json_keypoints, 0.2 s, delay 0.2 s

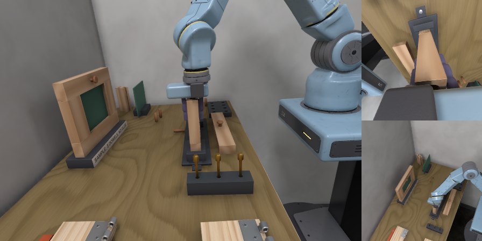R 492 168 126, 0 0 -100, 100 0 0, 28. Base. Camera 487 703 328, 10 -92 -37, -99 -7 -9
{"arm": {"points": [491.4, 167.3, 246.5, 467.9, 167.8, 126.3, 516.0, 167.9, 126.6]}, "base": [0.0, 0.0, 0.000]}

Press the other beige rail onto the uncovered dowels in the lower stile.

{"arm": {"points": [491.5, 167.4, 246.5, 459.6, 167.3, 126.6, 522.8, 167.4, 126.4]}, "base": [0.0, -0.1, 0.000]}
